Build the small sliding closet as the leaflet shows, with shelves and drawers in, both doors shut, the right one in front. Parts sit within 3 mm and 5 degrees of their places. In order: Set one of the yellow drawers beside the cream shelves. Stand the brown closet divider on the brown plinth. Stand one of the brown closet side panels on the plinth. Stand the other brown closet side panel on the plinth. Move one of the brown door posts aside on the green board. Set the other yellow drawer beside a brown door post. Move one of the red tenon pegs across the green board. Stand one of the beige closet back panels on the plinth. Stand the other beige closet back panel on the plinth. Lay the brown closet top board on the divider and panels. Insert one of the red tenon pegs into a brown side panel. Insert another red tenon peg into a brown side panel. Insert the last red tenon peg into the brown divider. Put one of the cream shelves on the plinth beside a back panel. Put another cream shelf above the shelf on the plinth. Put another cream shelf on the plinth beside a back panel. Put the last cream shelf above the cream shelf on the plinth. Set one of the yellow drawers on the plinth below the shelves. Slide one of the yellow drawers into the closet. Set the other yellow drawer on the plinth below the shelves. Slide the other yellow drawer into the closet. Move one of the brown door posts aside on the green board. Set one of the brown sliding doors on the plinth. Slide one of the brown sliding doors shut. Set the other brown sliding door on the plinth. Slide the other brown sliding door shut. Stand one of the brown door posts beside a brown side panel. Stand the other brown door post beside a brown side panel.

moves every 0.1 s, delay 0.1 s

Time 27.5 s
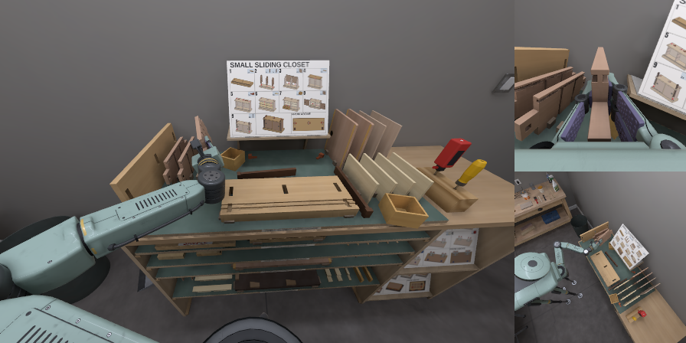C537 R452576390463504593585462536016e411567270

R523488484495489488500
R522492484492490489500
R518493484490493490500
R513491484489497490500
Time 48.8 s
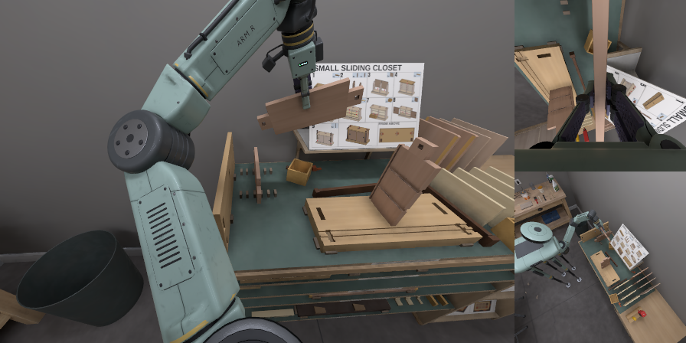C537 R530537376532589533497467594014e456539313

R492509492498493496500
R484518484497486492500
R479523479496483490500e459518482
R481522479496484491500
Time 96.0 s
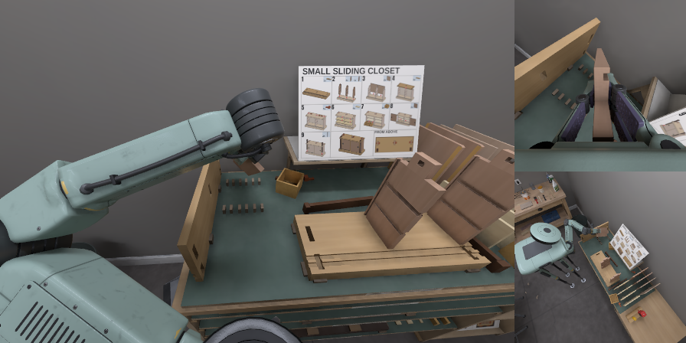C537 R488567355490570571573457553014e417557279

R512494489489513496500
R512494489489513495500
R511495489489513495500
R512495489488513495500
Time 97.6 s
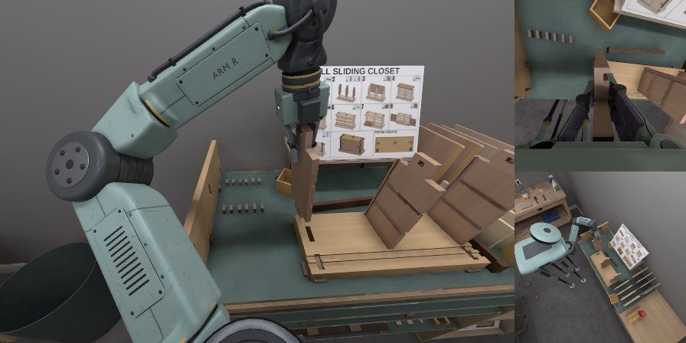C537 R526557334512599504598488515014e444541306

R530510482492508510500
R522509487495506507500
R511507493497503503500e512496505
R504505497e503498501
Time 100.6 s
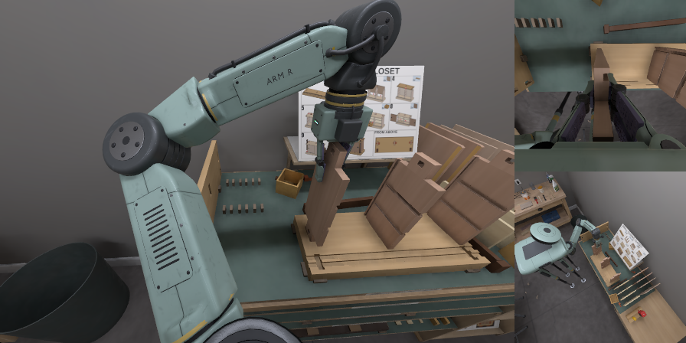C537 R536564328503600497600498506014e454540312

R500506500
R500500500
hold
hold
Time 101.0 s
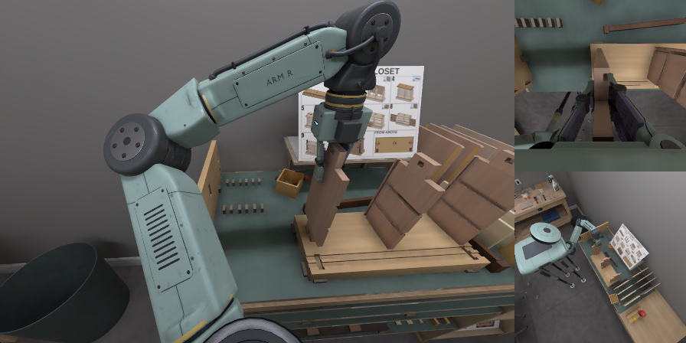C537 R536564328503600497600498506014e454540313

hold
hold
R500499500
hold
R500497500
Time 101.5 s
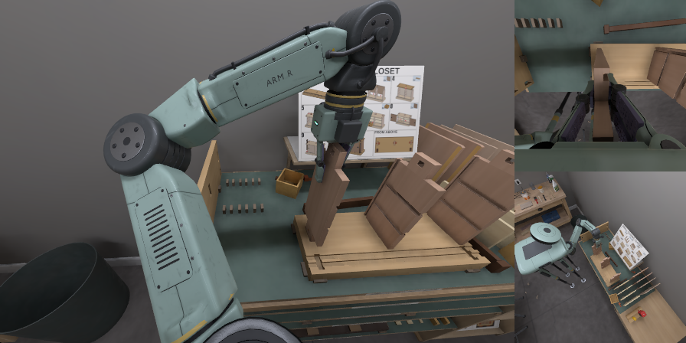C537 R536564328503600497600498506014e454540313

R500496500
R500494499
R500494499
hold
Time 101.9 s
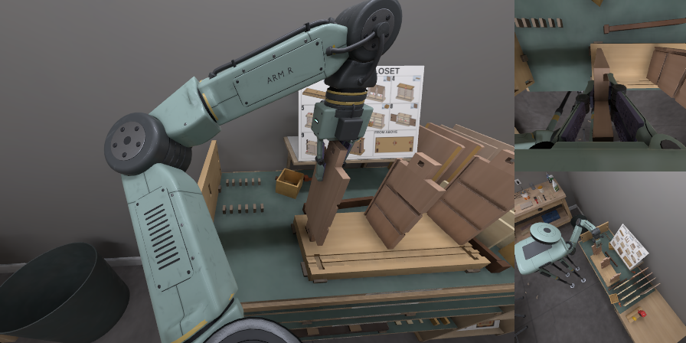C537 R536562328503600497600498506014e454539313

hold
hold
R500499500
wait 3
R500500500
R500501501501499500500
R500503501
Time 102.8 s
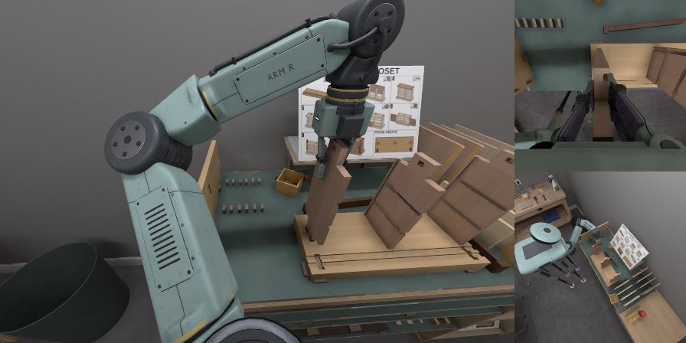C537 R536562328503600498600498506014e454539313

R500504501
R500505501
R500506500
R500506500
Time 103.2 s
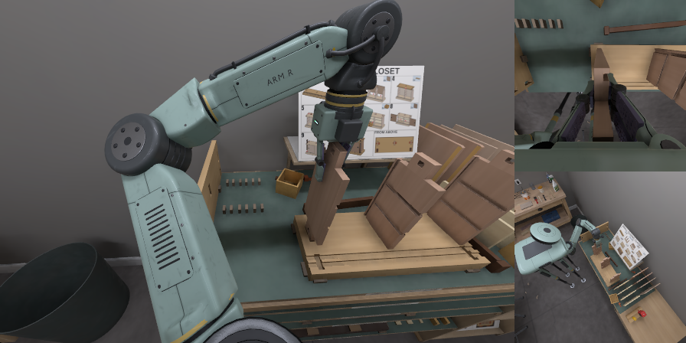C537 R536564328503600498600498506014e454541313

R500506500
R500505500e498499498
R500505500
R500505500
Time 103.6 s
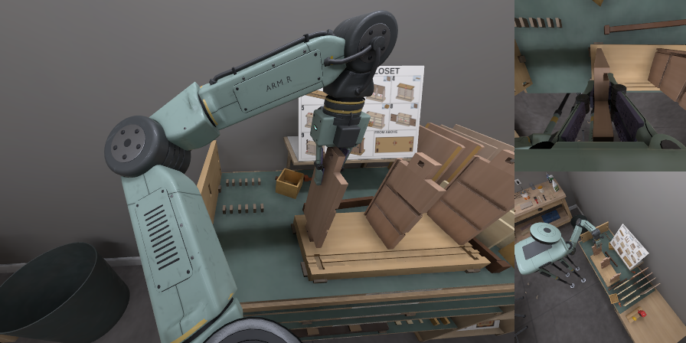C537 R536567328502600498600498506014e453541313

R500505500
R500505500
R500505500
R500505500
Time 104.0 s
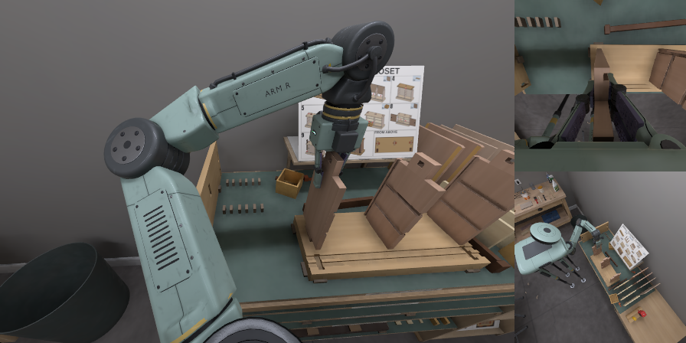C537 R536569328502600498600498506014e452542313

R500506501
R500506501
R500505500
R500505500
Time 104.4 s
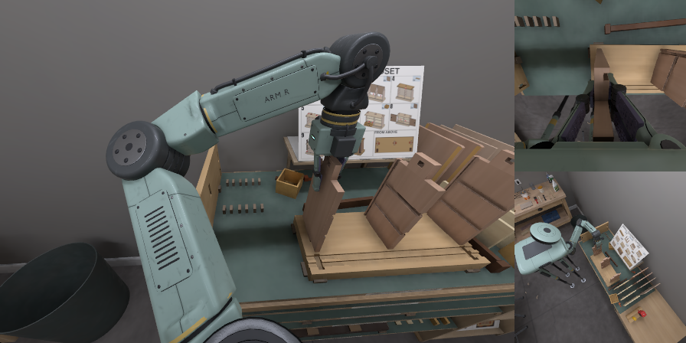C537 R536572328502600497600498506014e452544314

R500505500
R500504500
hold
R500503501
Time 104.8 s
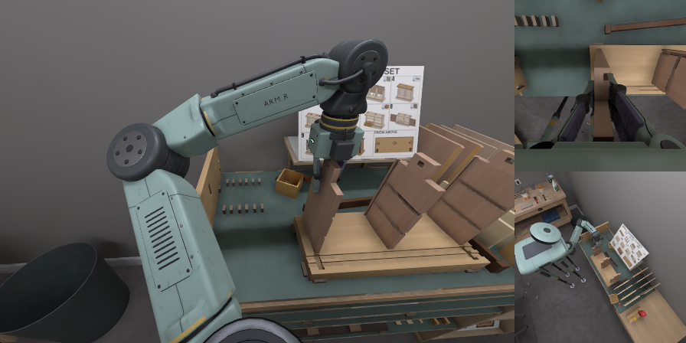C537 R536573328502600498600498506014e452545314

hold
R500500501
hold
hold
R500500500
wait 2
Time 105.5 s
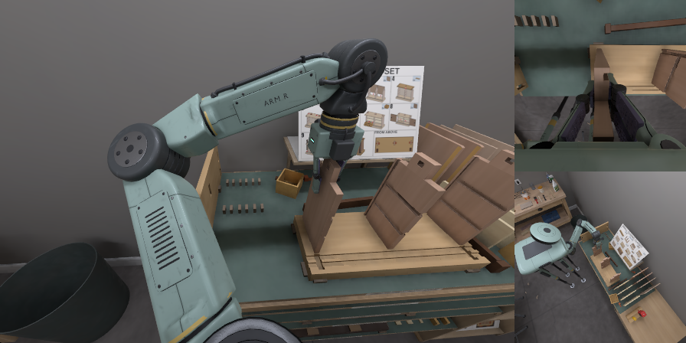C537 R536573328502600497600498506014e452545314

R500500500500500500522
hold
hold
hold
hold
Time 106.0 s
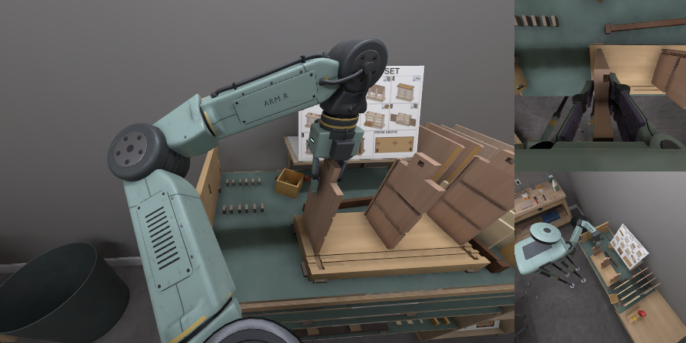C537 R536573328502600497600498506030e452545314

hold
hold
hold
R500500494
R500499487
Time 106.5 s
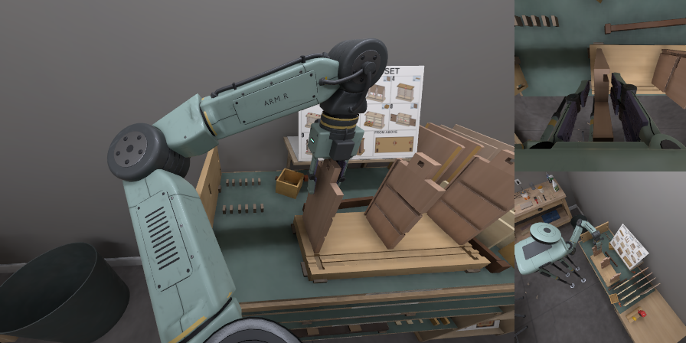C537 R536573328502600497600498506036e452545314

R501497475
R503496465e498491493
R504496459e499487491
R506495458499499500503e503488494
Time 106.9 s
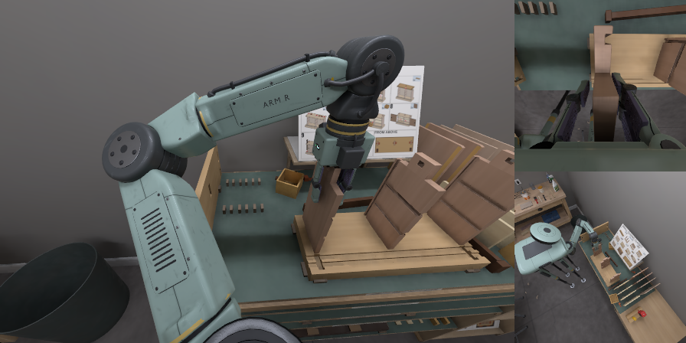C537 R537572314502600498600498506036e451541311

R512494463497496500500e513495505
R520492469495494500500e522497512
R529491477493491499500e531500518
R537489484492488498500e538504523
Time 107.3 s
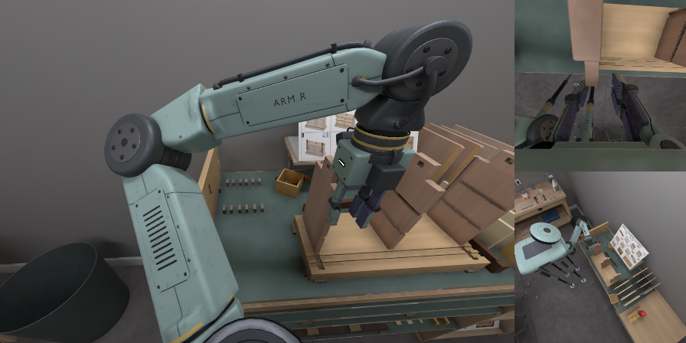C537 R543569302503600494599498513039e459539315

R542489490491486498500e543506523
R541490494492486498500e542508520
R532492495494489499500e532506514
R521495497496493499500e518501506
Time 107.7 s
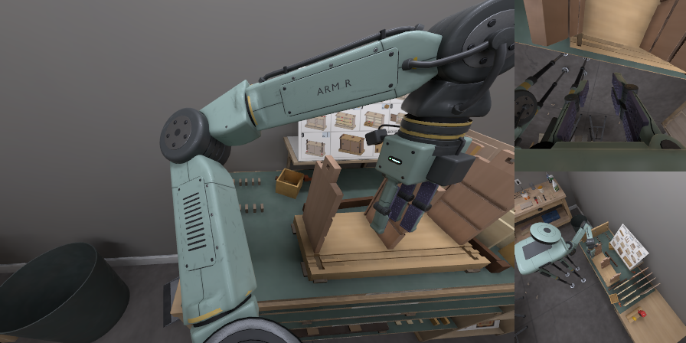C537 R561564298507598483594499534039e476542323

R509498499498497499500e505499501
R503499500499499499500
R500500500
hold
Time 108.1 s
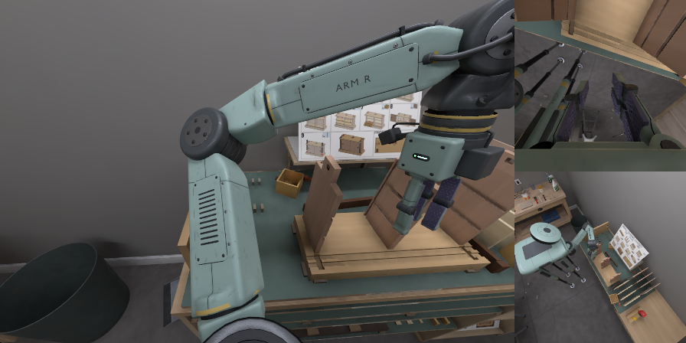C537 R563564297508598481593499536039e477541324

hold
hold
B504499500
B513495500
B522492500
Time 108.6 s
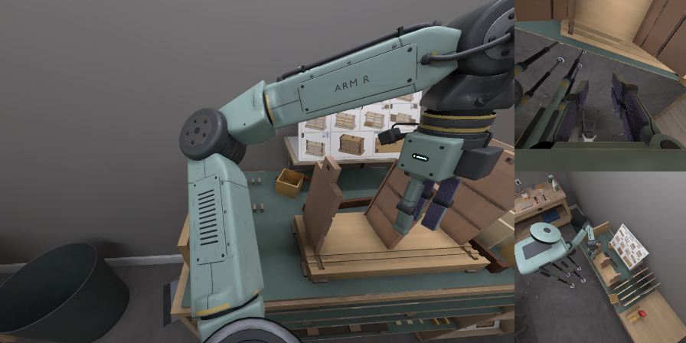C537 R563563297509598481593499536039e477542324

B523491500
B513495500
hold
hold
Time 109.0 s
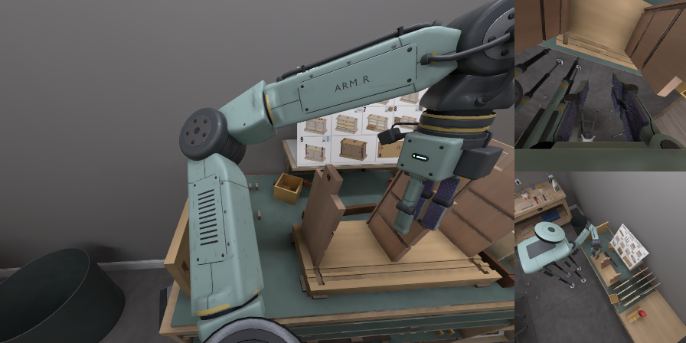C538 R563564297509598481593499536039e477541323

hold
hold
hold
hold
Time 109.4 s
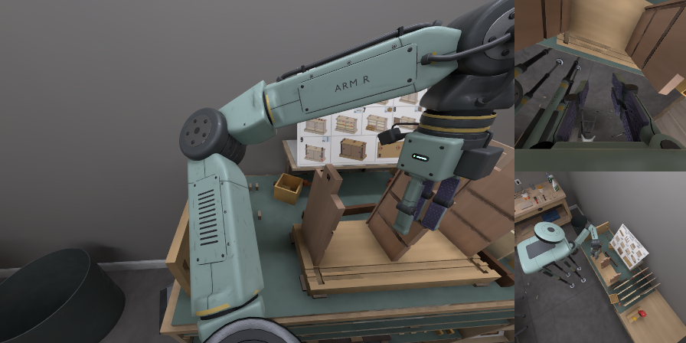C537 R563564297509598481593499536039e477541324

hold
hold
R500503506500498501500
R499507513501494502500
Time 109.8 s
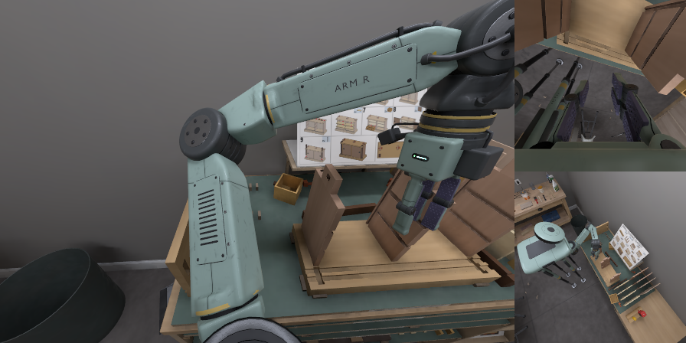C537 R563564298508598481593499537039e477542324

R499513525502489503500
R499517535503485504500e493499498
R499520541503483505500e494498497
R498521542503482506500e496498498
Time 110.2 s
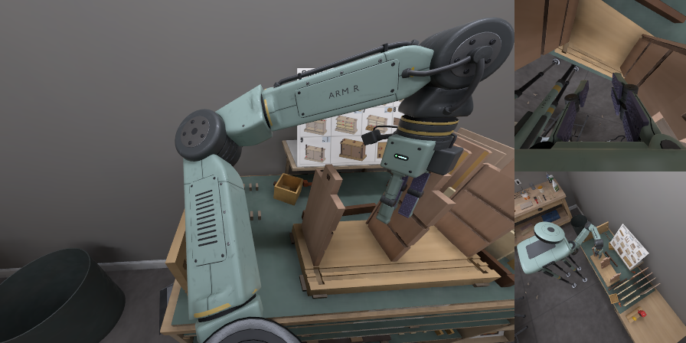C537 R563571312506599485583503555039e475542323

R498521542503482506500e500502501
R498518542503482505500e504513508
R498514539501483503500
R497509535498483501500
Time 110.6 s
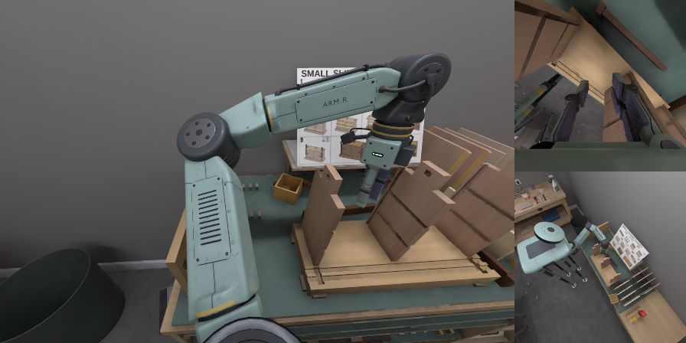C537 R562578329502599488566508574039e475546325

R496501530495483499500
R496496525493484497500
R498499522493484497500
R500505518496484498500e496503500
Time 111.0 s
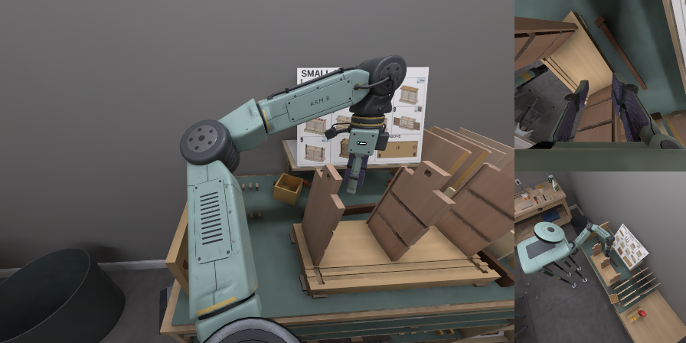C537 R560578340508598480547514587039e474549327

R504514513500484500500e497499499
R506521511503483503500e499499499
R509528509505483504500e502498500
R510531508506483505500e504500501
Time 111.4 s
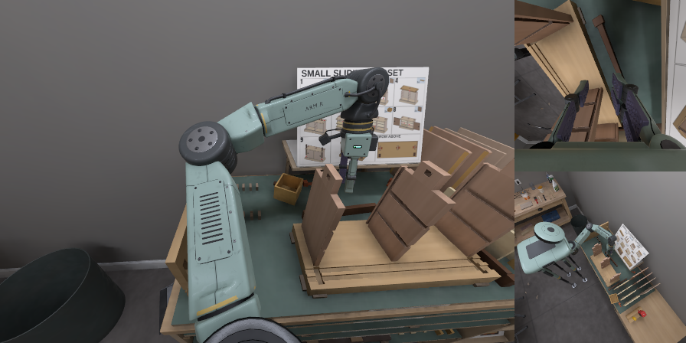C537 R563589346509599486521512597039e474549326

R510533507506482506500e508509506
R510532507506482506500e510512508
R510532507506483505500e511507506
R509529506506485504500
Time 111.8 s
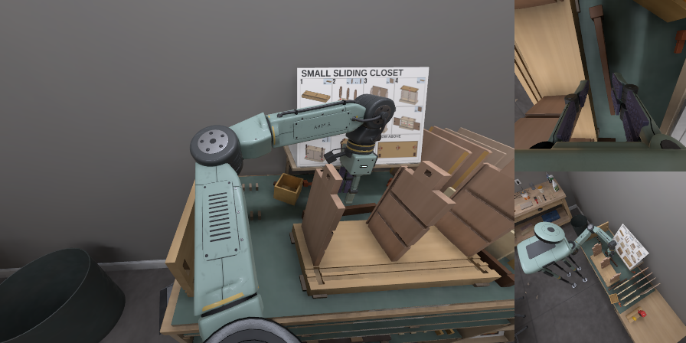C537 R567601348504600495498505600039e478552329

R507522505505488504500
R505514503503492503500e508507504
R502506502502496501500
hold
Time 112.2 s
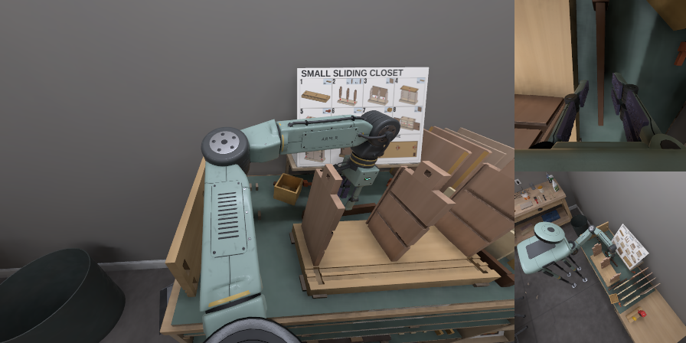C537 R569607350500600500485500599039e481554330

hold
hold
hold
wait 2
R500508499
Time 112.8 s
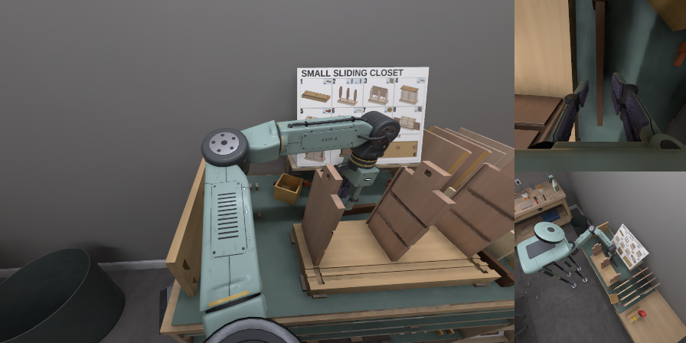C537 R569607350500600500485500599039e481554330

R500516499
R500524499
R500528500500501500500
R500526499e499510503
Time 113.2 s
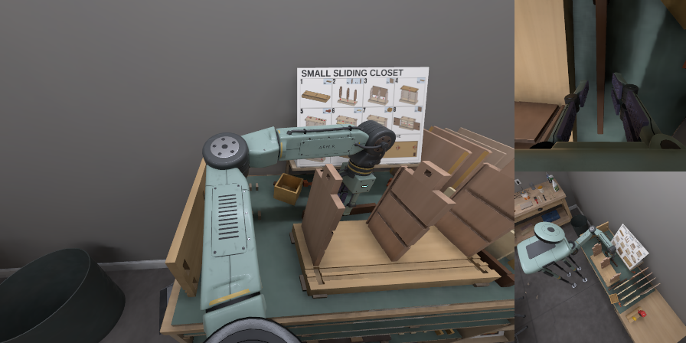C537 R569616350500600500485500599039e480559332

R500518500e499504501
R500511500e499504501
R500507500e499504501
hold
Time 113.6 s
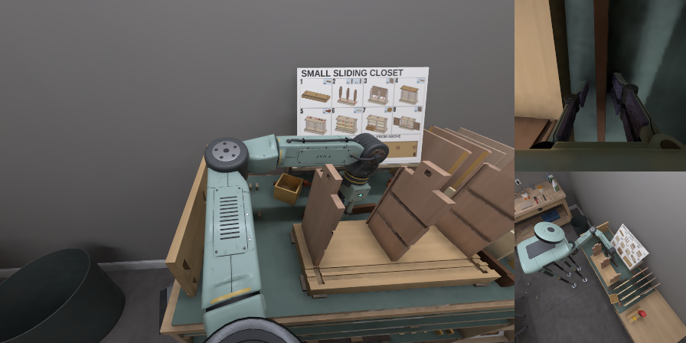C537 R569622349500600500486500599039e480561332

hold
R500500500500500500461
R500500500
hold
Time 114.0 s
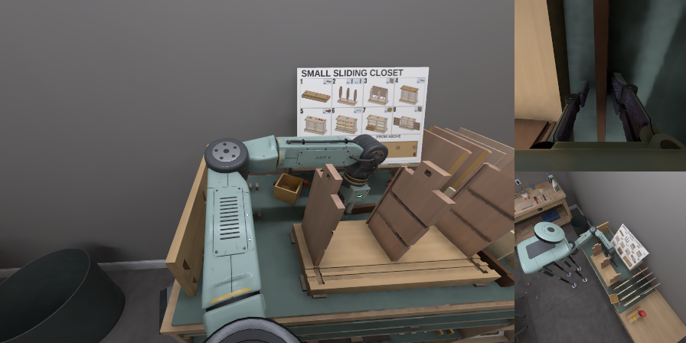C537 R569622349500600500486500599032e480561332

hold
hold
hold
hold
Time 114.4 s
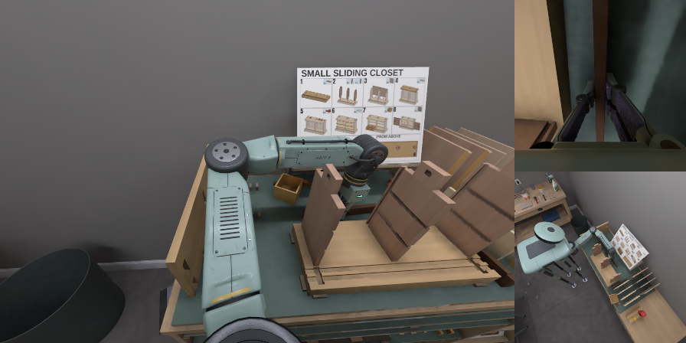C537 R569622349500600500486500599014e480561332

hold
hold
hold
R499489500499500500500
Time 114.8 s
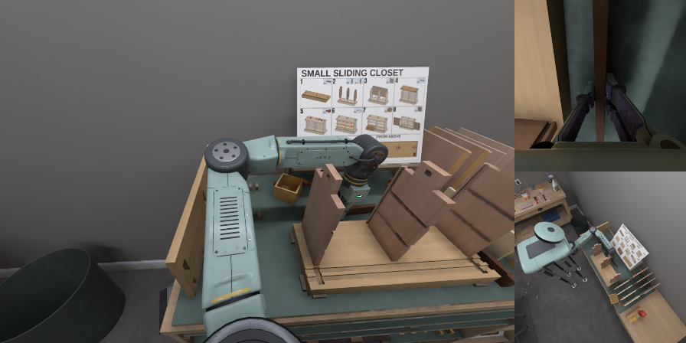C537 R569622349500600500486500599014e480561332

R495478499498502501500
R483467499496506502500
R471463498494511504500e487486493
R464460498492514506500e486484491
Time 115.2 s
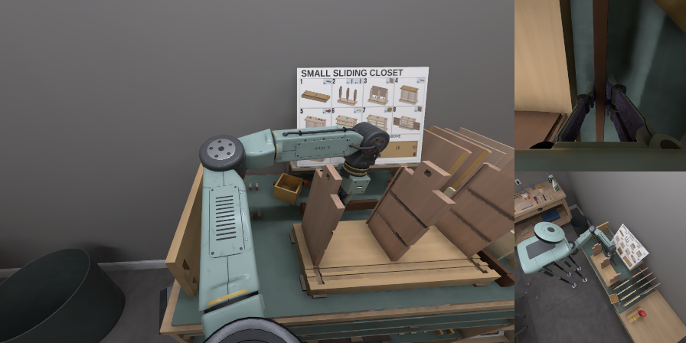C537 R562610349497600495494505600014e477557330

R461459497491515507500e487485491
R460460497491515507500e487489492
R460464498492514506500e485489491
R458470501495514505500e481490489
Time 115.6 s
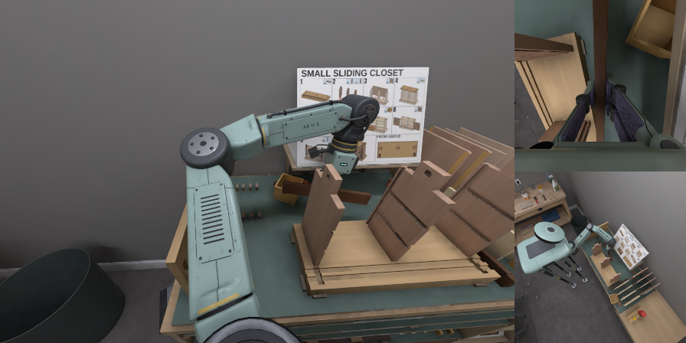C537 R544592348486598485517518597013e471551327

R454475503499514503500e474492487
R452484505503512501500e465497484
R449490507506511499500e458501480
R448497509509510497500e451498471
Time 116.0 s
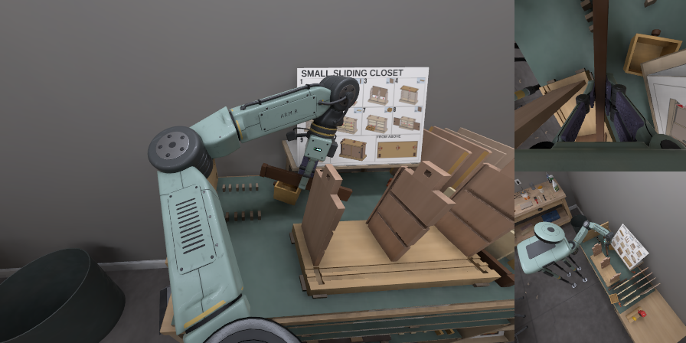C537 R526586350483598491532514594013e456550320

R447502510512510496500e447497463
R449505510512510495500e449506463
R453505509510510494500e453518466
R458504507507510494500e461518468
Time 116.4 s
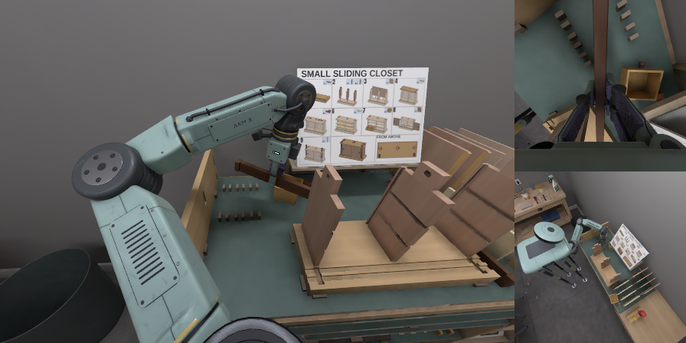C537 R502588354493599511547494588013e435553305

R466503503503510495500e471507469
R473503500498511496500e480505477
R480502497494511496500e488508488
R486502494490512497500e495503494
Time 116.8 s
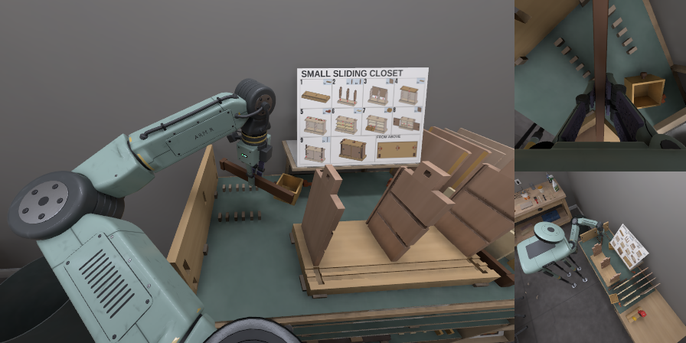C537 R492589354500600509559492580014e425557295

R490501492487512497500e500496497
R492500491486513497500e503497502
R493500491486512497500e503497503
R494502491487513498500e504493502
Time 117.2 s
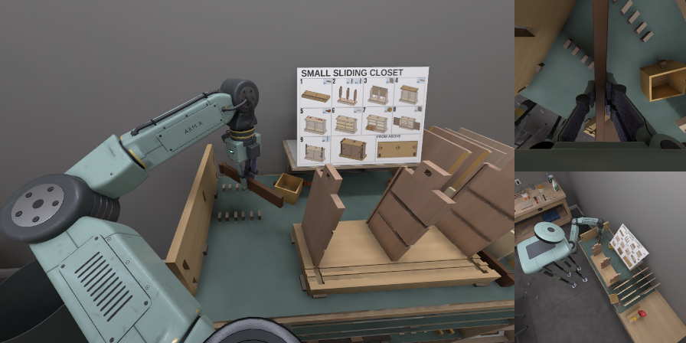C537 R489590350505599489573504569014e426556295

R496503491488513498500e504495503
R501508490492512498500e503496502
R507514490496512499500e502495500
R514521490501512500500e501498500
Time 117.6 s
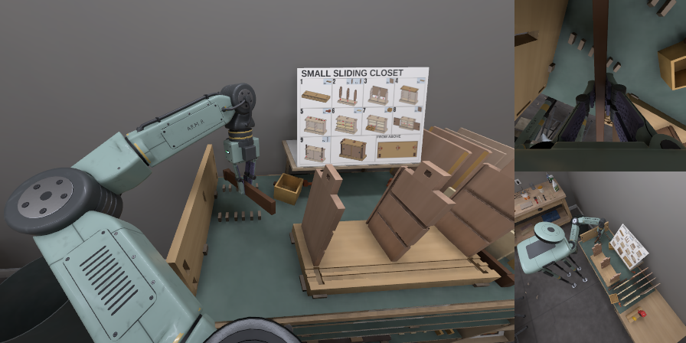C537 R489593346504597476584509553013e427554295

R521527490505512500500e499506502
R527534490509511500500e498512504
R531537490512510500500e498512505
R533538490513510500500e499511506
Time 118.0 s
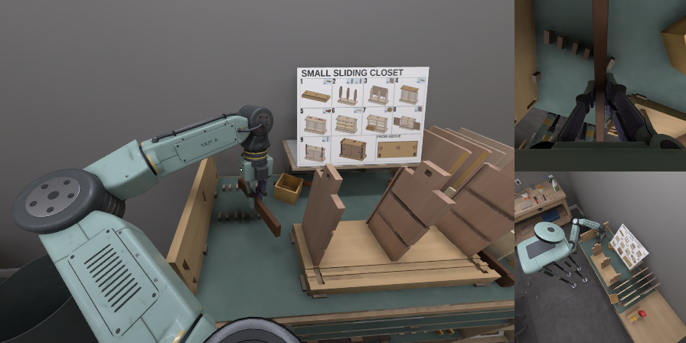C537 R499607342500599487592505540013e427557297

R530535491513509500500e501518510
R519526495508505499500
R508515498503502499500
hold
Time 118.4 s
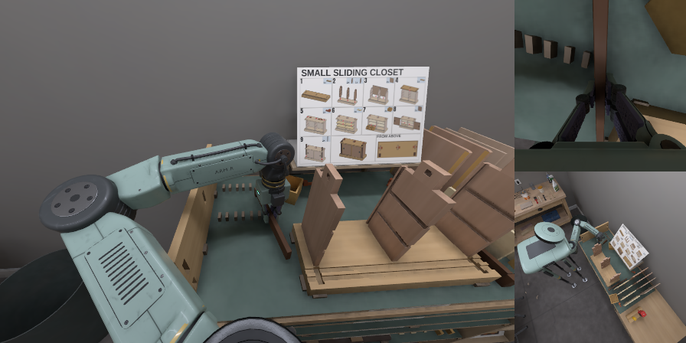C537 R508619339499600499595501531013e427563300

R500501500
hold
hold
R500501500
R500503500501500500500
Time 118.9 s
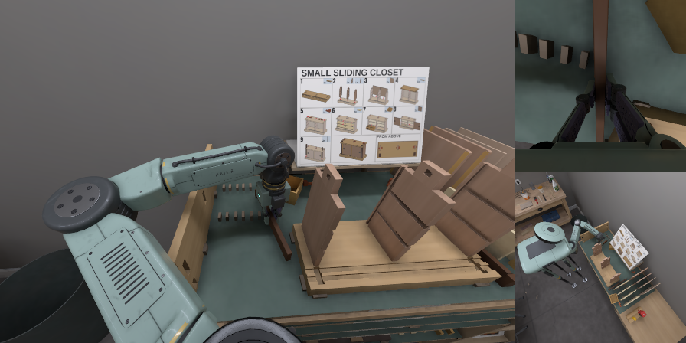C537 R508619339499600499595501532013e427563301

R500504500
R500505500501500500500
R500505500
R500506500
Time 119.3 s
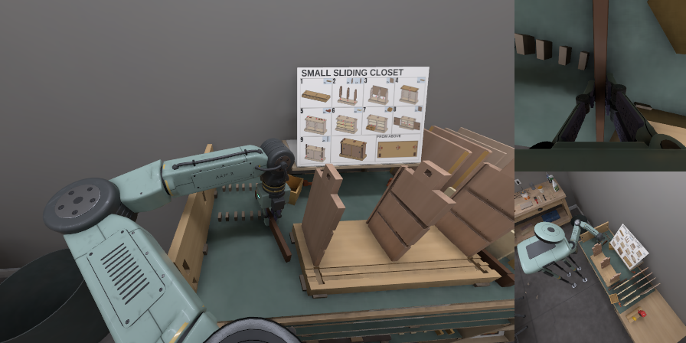C537 R508621339499600501595500532013e427564301

R500505500
R500505500
R500504500
R500500500
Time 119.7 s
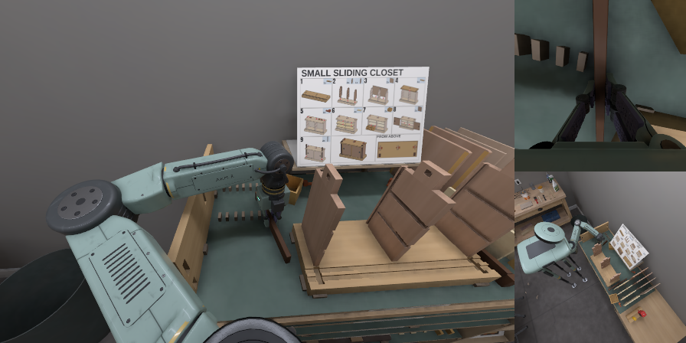C537 R508622340500600501595500532013e427565301

hold
hold
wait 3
R500500500500500500525
hold
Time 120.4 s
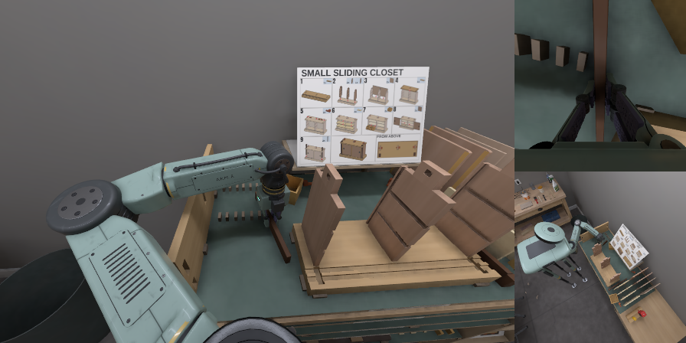C537 R508622339500600501595500532013e427565301

hold
hold
hold
hold
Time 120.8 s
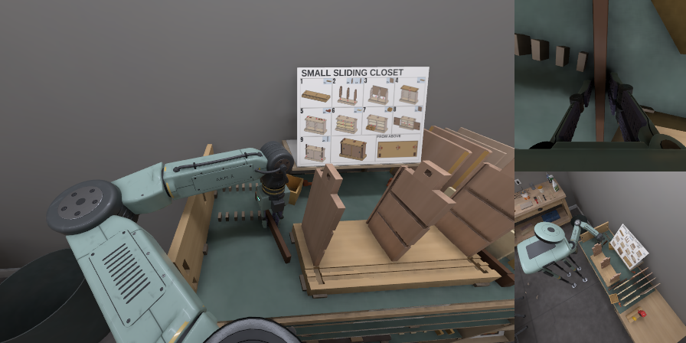C537 R508622340500600501595500532039e427565301

hold
hold
R500493500
R499485499500500500540
